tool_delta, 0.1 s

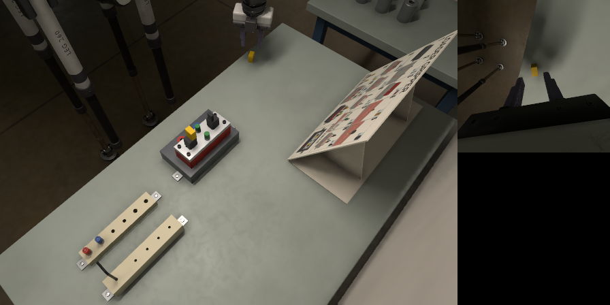R 59 749 834, -1 100 0, 98 1 -21, 40. Base. Camera 823, -1 87 50, 100 2 0

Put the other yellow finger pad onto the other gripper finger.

R500500502500500501500 B500500500
